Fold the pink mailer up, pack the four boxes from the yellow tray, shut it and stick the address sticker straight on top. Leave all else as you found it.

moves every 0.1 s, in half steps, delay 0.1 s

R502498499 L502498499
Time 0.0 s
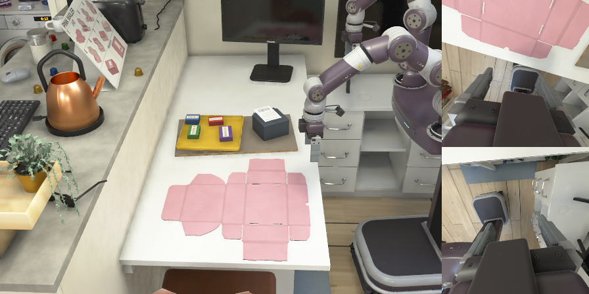C534 R626728744501600500496500600094e667629709 L565743596500600500496500600094e625652603

B502502500
B507508498
B513516496
B520524494
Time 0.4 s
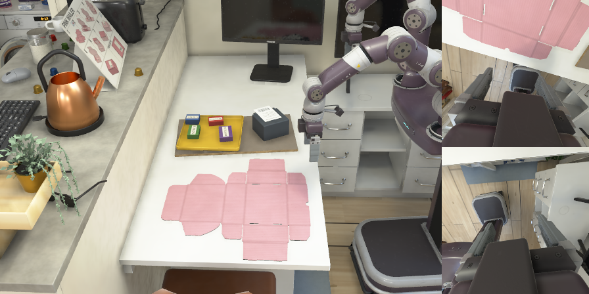C534 R625728743501600500497500600094e666629707 L563742595500600499496501600094e623652601

B527532493
B533538492
B537543491
B540547489
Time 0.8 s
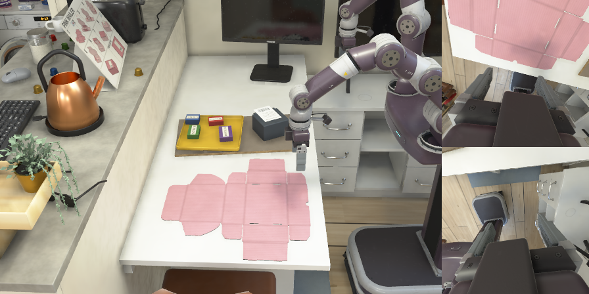C534 R615728729501600500499500600094e657629695 L550742583500600500498500600094e612652590

B543550488
B545552488
B545553488
B544551489
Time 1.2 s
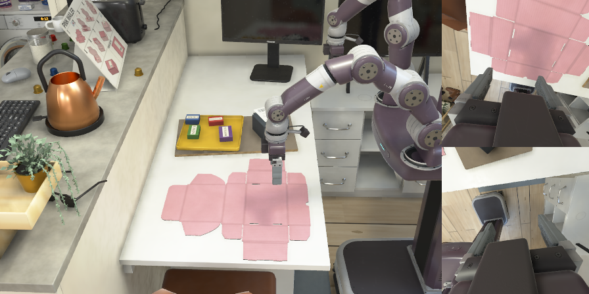C534 R600728710501600500502500600094e641629675 L530742566500600500502500600094e592652571

B542549489
B539545490
B535541492
B531535494
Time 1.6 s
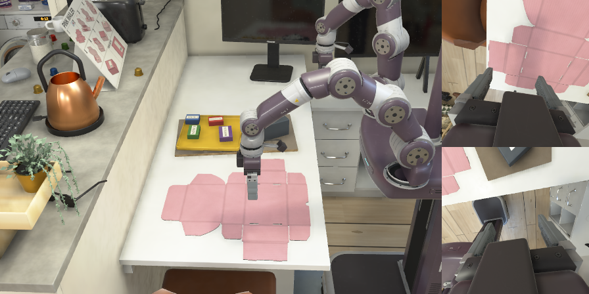C534 R588726690500600501506499600094e625629655 L513742548500600500505500600094e573652553

B525528494
B518520495
B510512496
hold
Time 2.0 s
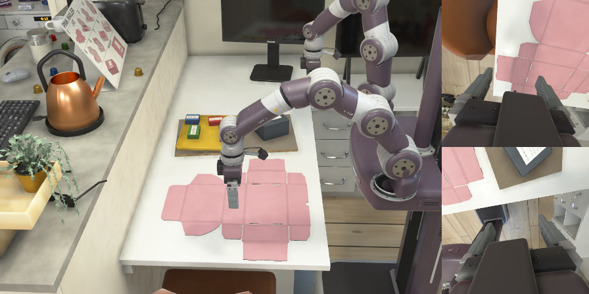C534 R576728682501600500507500600094e611630647 L499743542501600500507500600094e559653544

hold
hold
hold
hold
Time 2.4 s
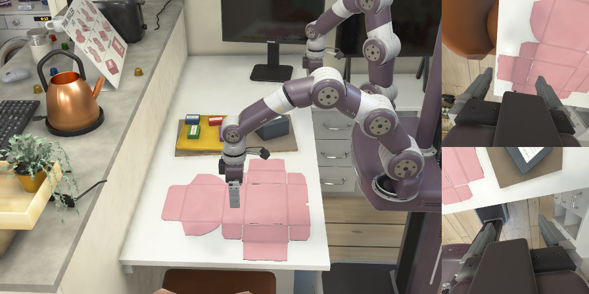C534 R578728682501600500508500600094e611630645 L500742542500600500507500600094e558653543

hold
hold
hold
hold
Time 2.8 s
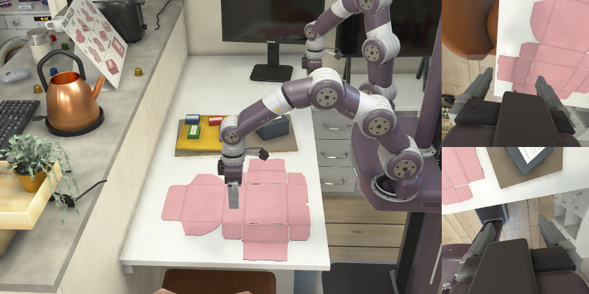C534 R577727682501600500507500600094e611630645 L500742541500600500507500600094e558653543

hold
hold
R498498504e519488477 L497496502e513482490
R499482503e519474477 L498480504e513468490
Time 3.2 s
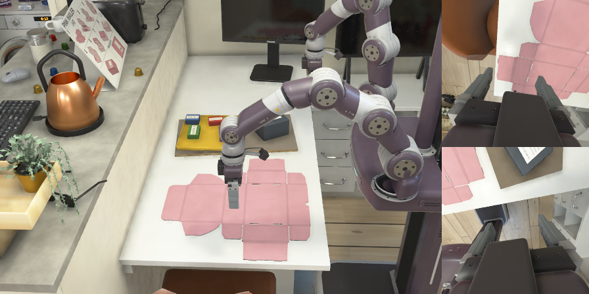C534 R577727682501600500507500600094e611630645 L500742541500600500507500600094e558653543

R499466503e521458477 L498464504e513452490
R498454504e523452476 L497454502e513444490
R498452504e524452473 L497452502e515442489
R497456502e522454474 L497456502e513446490
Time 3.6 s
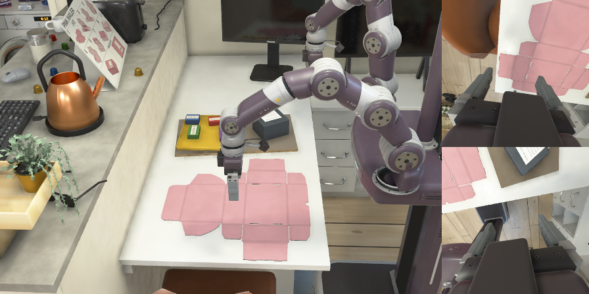C534 R577719682501600500507500600094e611623645 L500733541500600500507500600094e558647543

R497466502e518454478 L497466502e510450490
R498484504e513462483 L497482502e508460491
R498498504
hold
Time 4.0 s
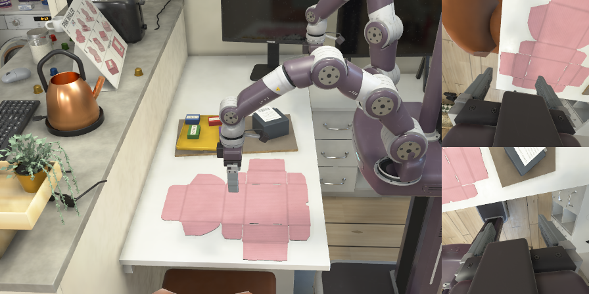C534 R577713682501600500507500600094e611615645 L500727541500600500507500600094e558639543

hold
hold
R489526485500500500460 L518522499500500500460
R480552468498500501460 L540546498500500500460
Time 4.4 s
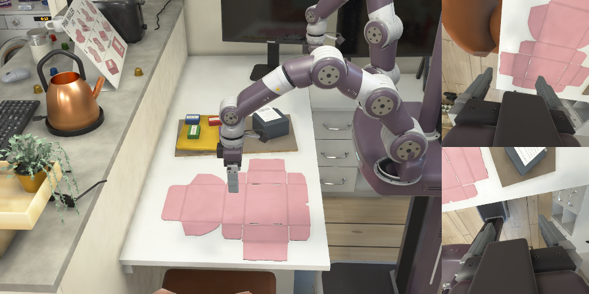C534 R577713681501600500508500600094e611615645 L500727541500600500507500600092e558638543

R471574452498500501460 L560566496500500500460
R466586441500500500460 L572576494500500500460
R464594436500500500460 L579582494500500500464
R465596435498500501475 L581584493
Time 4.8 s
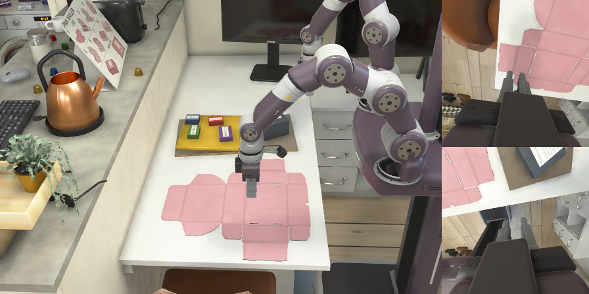C534 R571729670501600500507500600014e603617649 L515742540500600500507500600000e561637542

R465596435499500503500e438534492 L581584493e509498488
R465594435 L581582493499500498500
R464594436 L580582491
R465596435 L578584492
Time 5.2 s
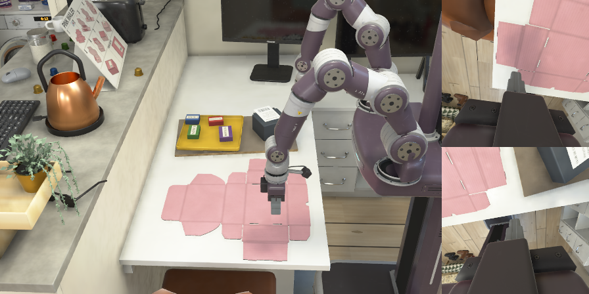C534 R565749656501600501507499600000e585626650 L532759538500600500507500600000e561640541

R465596435 L570588495497500499500
R465596435 L556590498
R470598443 L531578501
R475596457 L513560502
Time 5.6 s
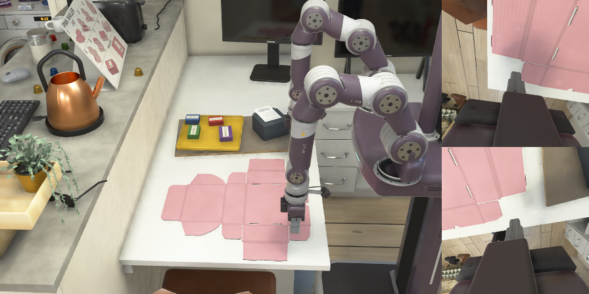C534 R558769642501600501507499600000e566642644 L546778537501600500507500600000e557651540

R484584477 L505536502
R495566491
R497538499 L499504503
hold
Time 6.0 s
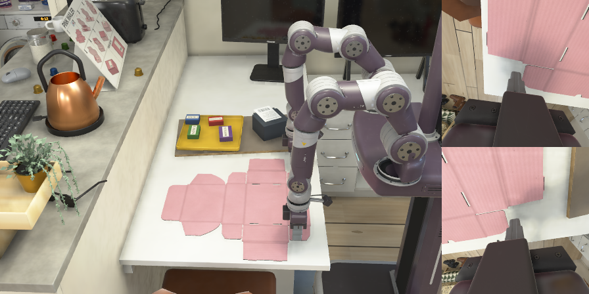C534 R556784637501600500507500600000e556658640 L547783537500600499507501600000e558659540

hold
hold
hold
hold
R496506500 L498504504
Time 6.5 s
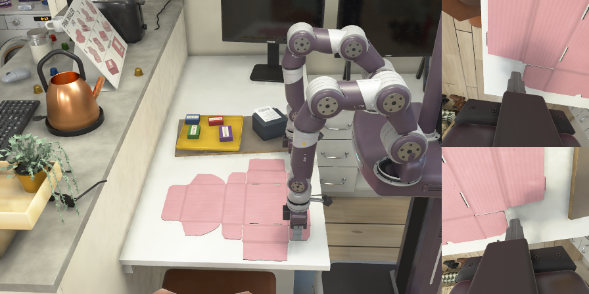C534 R555784637500600500507500600000e555660640 L547783537500600499507501600000e558659540

R494506501 L496506505
hold
hold
hold
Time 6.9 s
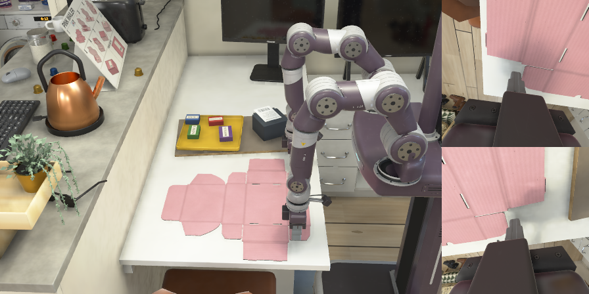C534 R555785637500600500507500600000e555660640 L546784537500600499507501600000e558659541

R495518498500498500500 L503520505497498499500
R492530498 L504536507
R495532498 L501536506497500499500
R497528499 L498528504
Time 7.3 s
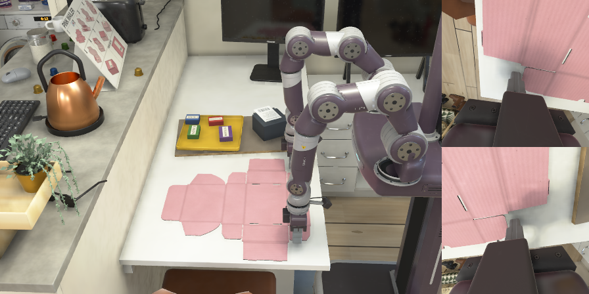C534 R554788637500600500506500600000e553663639 L547788538501600498506502600000e559663542

R498522501 L499522503501500502500
R498516501 L499516503503500501500
R498518501 L498512501
hold
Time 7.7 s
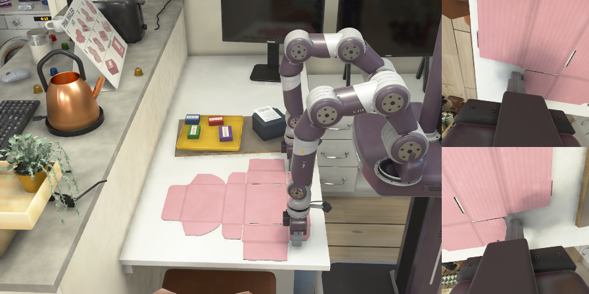C534 R554790637500600500506500600000e552666639 L547791538500600499506501600000e558666542

hold
R497514495 L499510507500500500500
R496510489 L498508513502500499500
R496510484 L500506516
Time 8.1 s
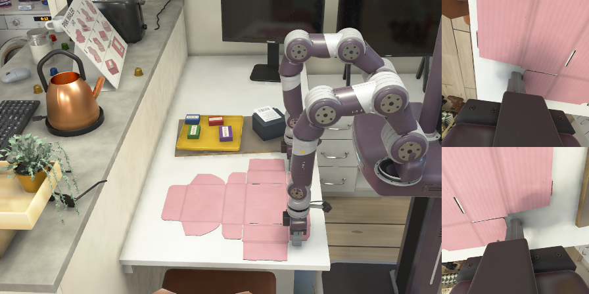C534 R554790637500600501506499600000e552666639 L547791539500600499507501600000e557666542

R496510484 L500506516
R498510488 L500506512
R497508490 L499504507
L499498507
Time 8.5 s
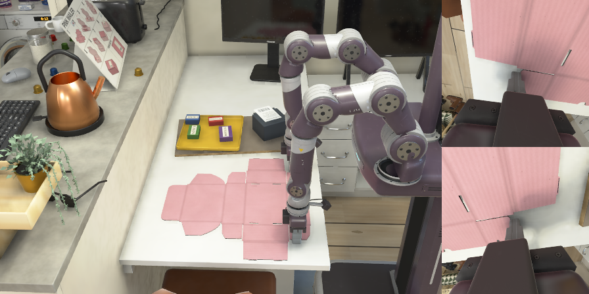C534 R554790635500600501506499600000e552666637 L547791541500600499506501600000e556666543

L500488509
L501482511
L502480512
L503478517
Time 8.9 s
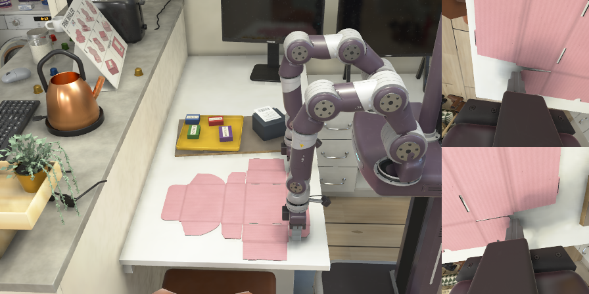C534 R554790634500600502506498600000e552666636 L547787541500600499506501600000e557663544

L503476521
L504474528
L503476533503500501500
L504482539
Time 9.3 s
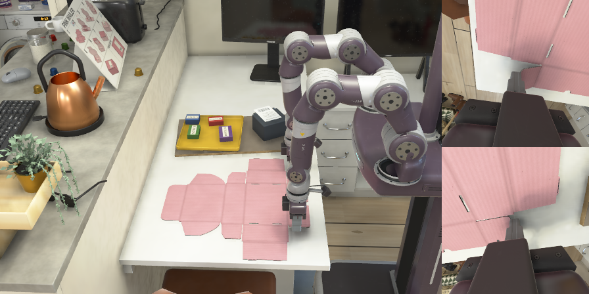C534 R554790634500600502507498600000e552666636 L547779545500600499506501600000e558656546

L504490544504500502500
L504500551511500512500
L505508553519500517500
L505514553518500508500
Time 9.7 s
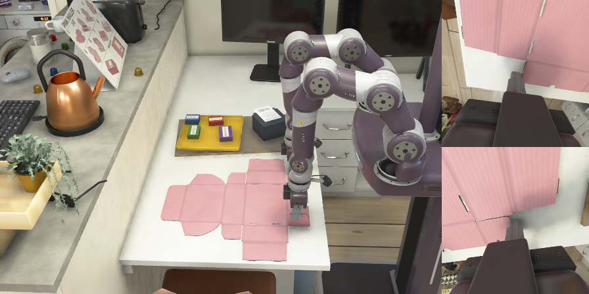C534 R554790634500600501506499600000e552666636 L548776554495600504506497600000e557651552

L505522553514502497500
L503528549510502490500
L501528546508502491500
L499532539505500493500
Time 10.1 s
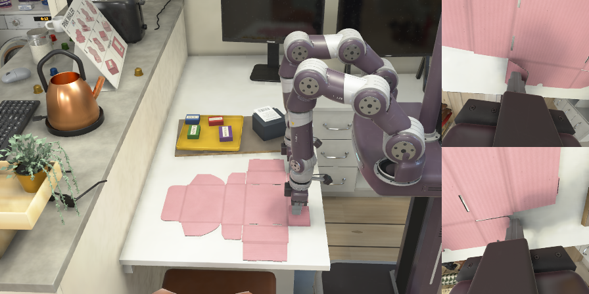C534 R554790634500600501506499600000e552666636 L549780564497599512507488599000e551654558

L498534533502500495500
Re505498484 L497534523e480528509
L496528514501502497500
L495520507
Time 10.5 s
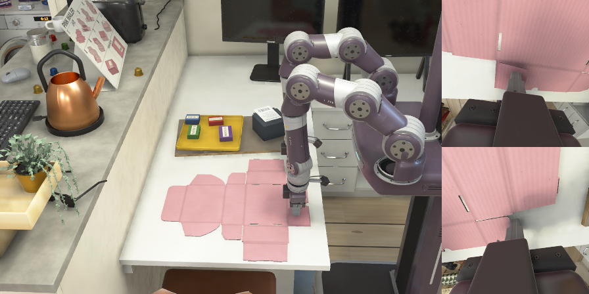C534 R554790634500600501506499600000e552666636 L549787570500599513506487599000e548661564

L496514505502500499500
L495510503
L495512503
R496508498 L495516503
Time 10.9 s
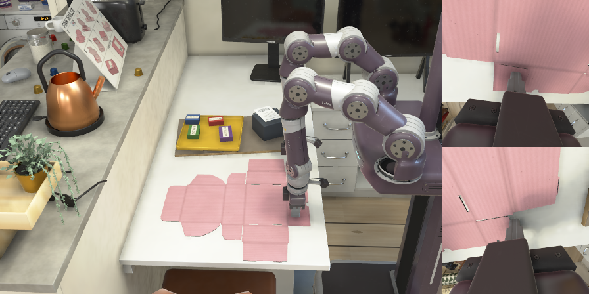C534 R554790634500600501506499600000e552666636 L549788570500599514507486599000e546663565

R497508495 L495518503
R497500495
R496492493
R496482493
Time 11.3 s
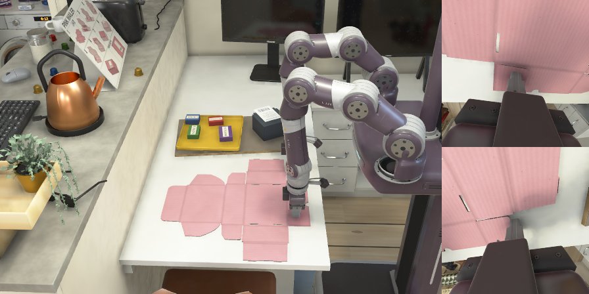C534 R554790634500600501506499600000e553665635 L549788570501599514507486599000e546663565

R495476491 L496518505
R495472487
R493470483
R493470476497500502500
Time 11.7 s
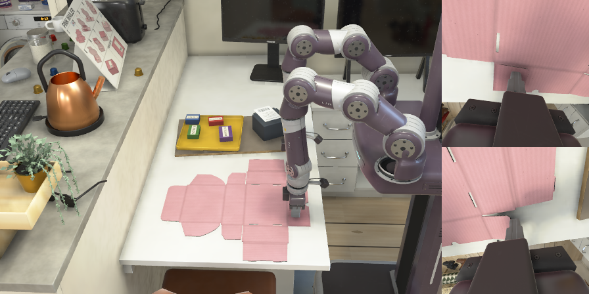C534 R554784632500600501507499600000e555660634 L549788570500599514507486599000e546663565

R492472470496500505500
R490476462492500509500
R489482456485500511500
R490494450483498507500
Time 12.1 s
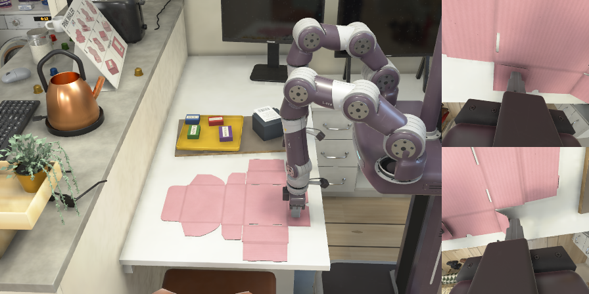C534 R553777626495600499507502600000e558653630 L549788570500599514507486599000e546664565

R489502449484498500500
R489510449486500496500
R491520452490500494500
R493524456493498495500
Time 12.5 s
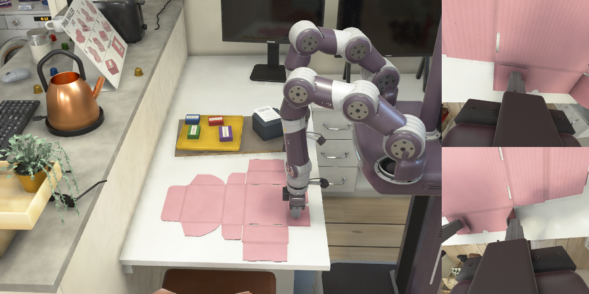C534 R552777615495599490507511599000e556653625 L549788570500599514507486599000e546663565

R492526458495498496500
R492532465496500498500
R491536473496500498500
R494534485
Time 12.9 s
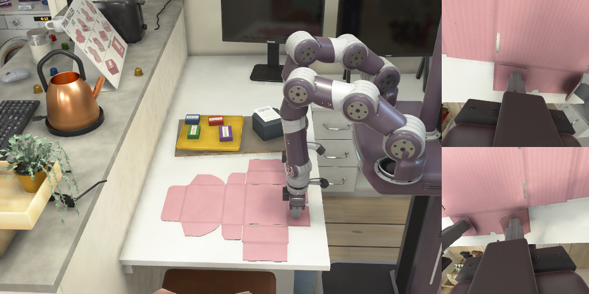C534 R552783606498599487507513599000e553658618 L549788570500599514507486599000e546663565

R494528494499500498500 L496512505498500501500
R496520500 L496484500495498507500
R494514501 L492448498492498514500
R494510501 L480414493484500509500
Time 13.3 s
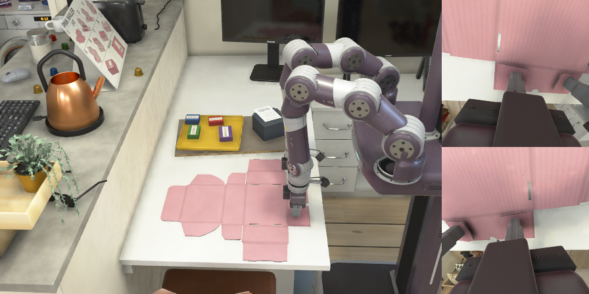C534 R552788605499599487507513599000e551664615 L549786570497599512506488599000e548662565

R494512501 L466408489481500499500
L455438489487500498500
R494514501 L446478489494500501500
L440496492
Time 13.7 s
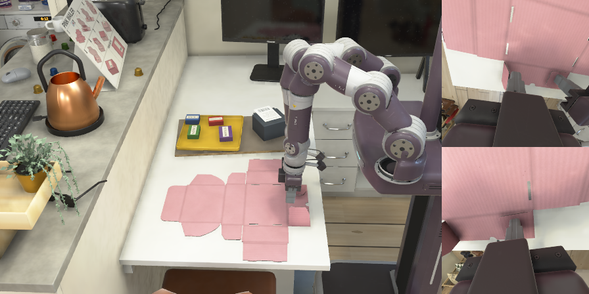C534 R552788605499599486507514599000e551664616 L543770567494600503507498600000e556646564

L444498495499500503500
R495510503501500502500 L442496496502500503500
R494482506507502508500 L419502479503500505500
R492448509511502512500 L397512457502500508500
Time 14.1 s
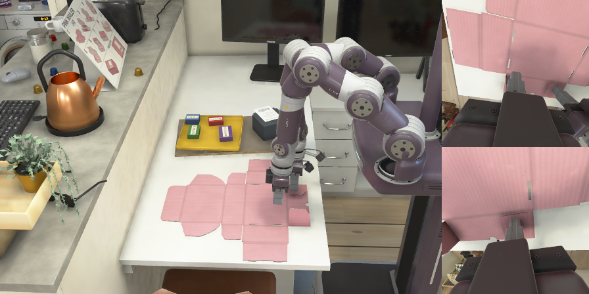C534 R552788605498599487507513599000e551664616 L531770565491600502507498600000e552647562

R476416514516500507500 L397524436501500511500
R458402519518500499500 L404530428500500512500
R438430524512500498500e522432502 L419528438496500509500e484518456
R425472531504500500500e506472499 L431524452497500506500e482528453
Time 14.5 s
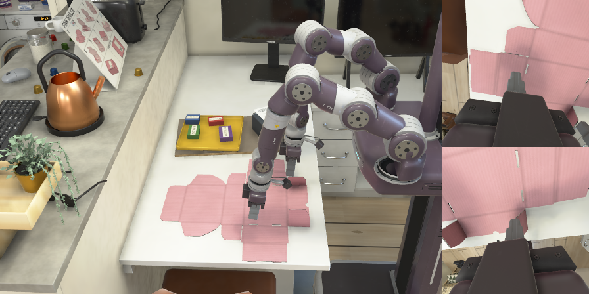C534 R547771608493600498507502600000e560649615 L511774550485599503507498600000e545653550

R419494535501500502500 L438524459498500508500
R411500546500500504500 L447532468499500507500
R405508563500500509500 L455544482499500507500
R403520580503500510500 L468540493
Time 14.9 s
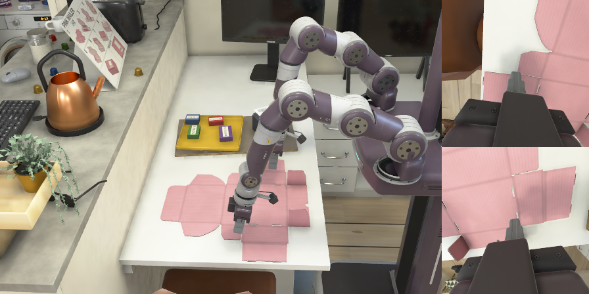C534 R531770615490600500507501600000e557648621 L500780542481598503507499600000e540661543

R407526592503500510500 L482522501
R413530598502498508500
R418532595502498508500
R432540578502498508500
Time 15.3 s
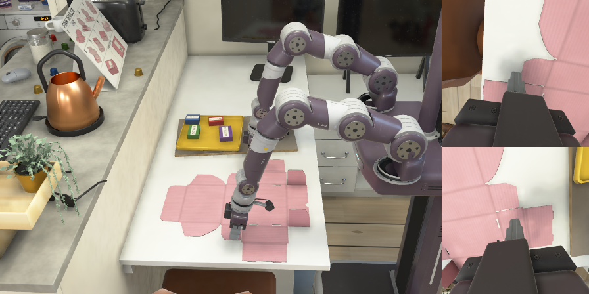C534 R513775633484599501507500600000e550657633 L497784541480598503507499600000e538667542

R451550551502500508500
R470542528
R486522515502502503500
R496508509
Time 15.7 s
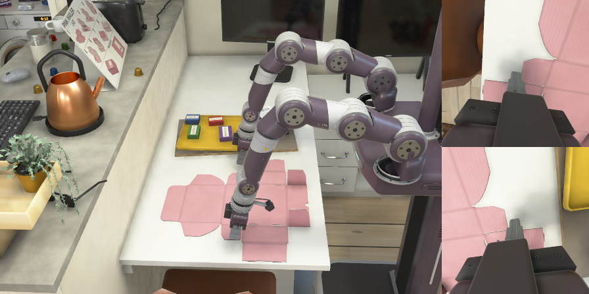C534 R504783641480598502507500600000e546667640 L497784541479598502507499600000e538666542

hold
hold
R498514504 L494512506
R500530500498500501500 L493528504
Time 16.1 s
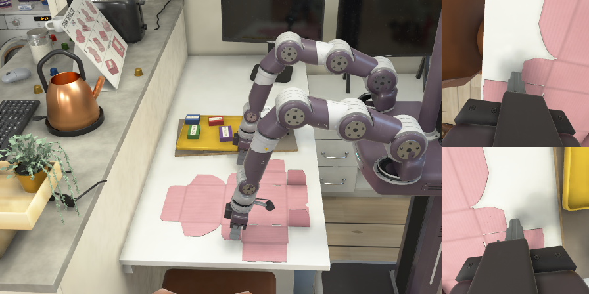C534 R504783641479598502507499600000e545667640 L497784541479598502507499600000e538666542

R497536499 L493534504498500501500
R497532502 L494530506
R497522502 L494520513
R495514498 L495512519
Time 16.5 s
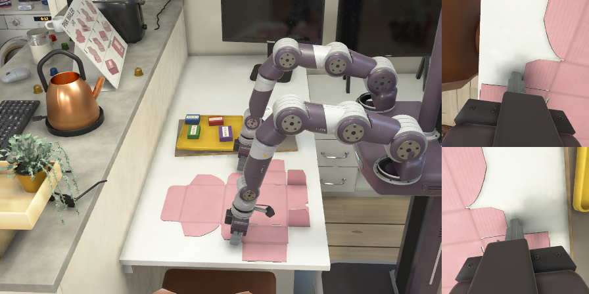C534 R505790639479598502507499600000e544672639 L497790540479598502507499600000e537671542

R493510495 L494508522
R492510491 L493508525499500498500
R491510492 L492508523
R493510495 L491508521
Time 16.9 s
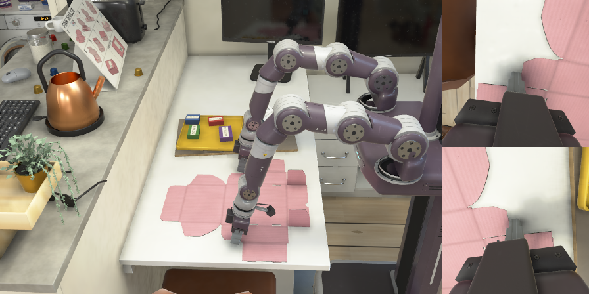C534 R505790638479598503507498600000e544673638 L498790542479598502507500600000e537672543

L490502519
L492494518
L491484517
L495476516
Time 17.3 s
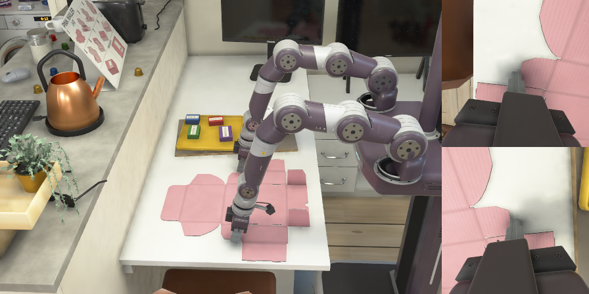C534 R504790637479598503507499600000e544673637 L498789543479598501507500600000e537672544

L495474519
L495470524
L496468530502500499500
L497468536503500498500
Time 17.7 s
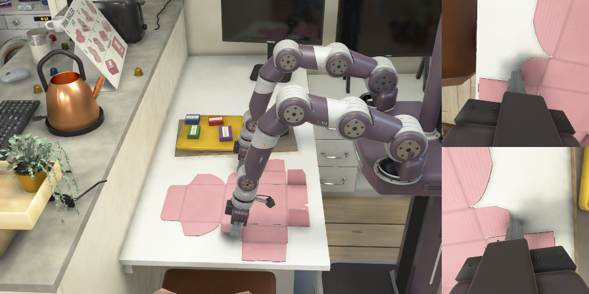C534 R504790637479598503507499600000e544673637 L498782545479598501507500600000e538666545

L498472545506502499500
L496476550509502500500
L496486558511502499500
L493496561512502498500
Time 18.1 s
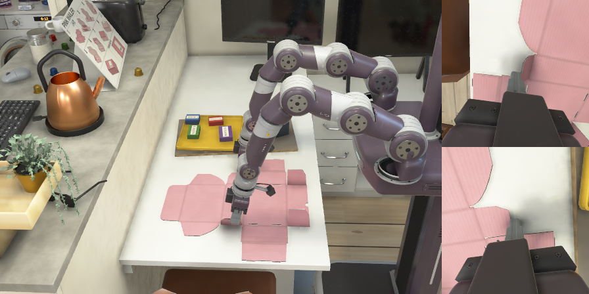C534 R504790637479598503507499600000e544673637 L498776552479598506508496600000e541661548

L494504559512502498500
L495514556511502499500
L495522551508502498500
L494526550506502499500
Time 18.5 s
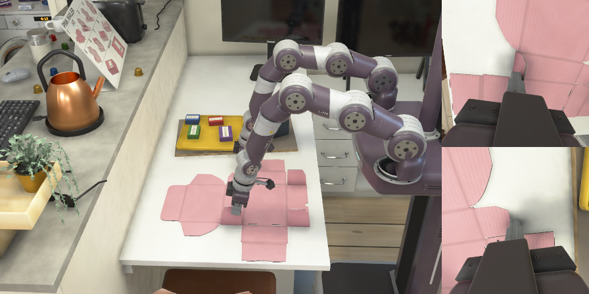C534 R504790637479598503507499600000e544673637 L499778563480597513509488599000e541662552

L492528543
L492534539
L491532528
L490530519
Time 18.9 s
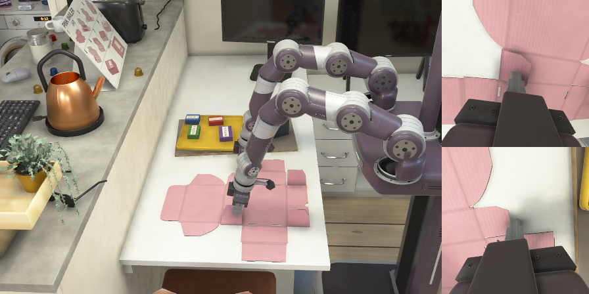C534 R504790637479598503507499600000e544673637 L499784571480597515510486599000e540668557

L489522513
L489516509
L487510505
L489510504500500500500
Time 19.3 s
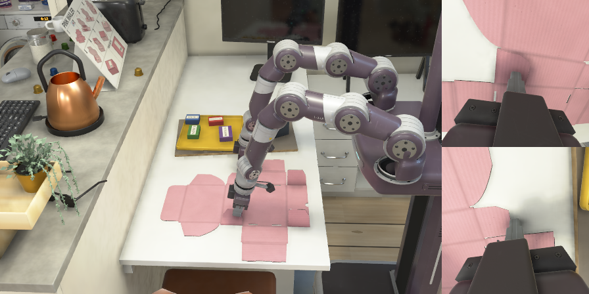C534 R504790637479598503507499600000e544673637 L499788573480597516510486599000e539672559

R493510499 L489514504
R494510497 L489516504
R493504495 L489518504
R493496495
